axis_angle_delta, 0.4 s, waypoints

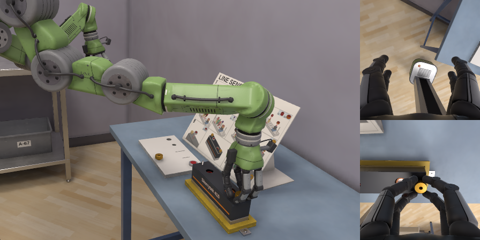R 510 -544 94, 0 0 -100, 0 -100 0, 9, tips 19 -12 147, 18 13 146, -18 12 147, -18 -14 146. L 406 336 192, 19 -10 -98, 28 -95 15, 126, tips 18 74 147, 18 -74 147, -18 -74 147, -18 74 147. Base. Camera -13 -1125 598, 46 80 -38, 88 -47 6

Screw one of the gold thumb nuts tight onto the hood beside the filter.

right gripper: 0.3; thumb: 0.0 0.3 0.0; index: 0.0 -0.1 -0.1; middle: 0.0 -0.9 0.0; ring: 0.0 0.6 0.1
left position: 0.0 0.0 0.0; rotation: -0.94 0.33 -0.03 0.1
base: 0.0 0.0 0.0
